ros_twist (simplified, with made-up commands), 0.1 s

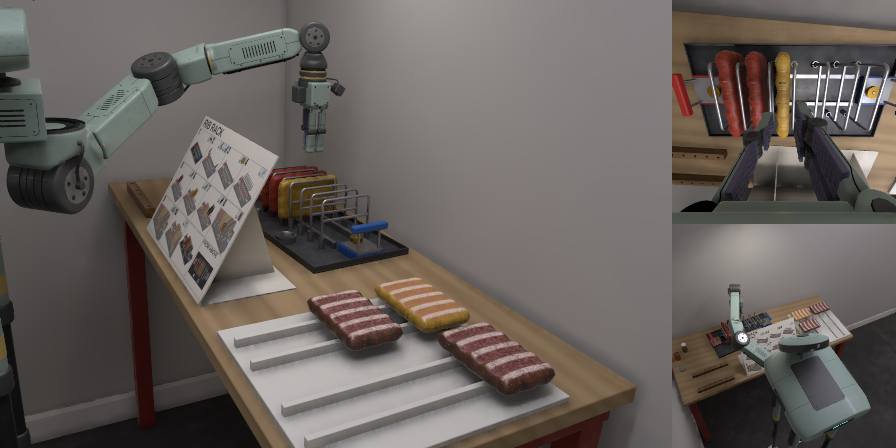R 800 135 195, 0 0 -100, 11 -99 0, 25. Base. Camera 218 -1183 505, 42 84 -34, 90 -43 5

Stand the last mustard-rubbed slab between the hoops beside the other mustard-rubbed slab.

twist: {linear: {x: 0.000, y: 0.000, z: 0.000}, angular: {x: 0.00, y: 0.00, z: 0.00}}
gripper: {position: 0.025}
cmd_vel: {linear: {x: -0.019, y: -0.043}, angular: {z: 0.00}}
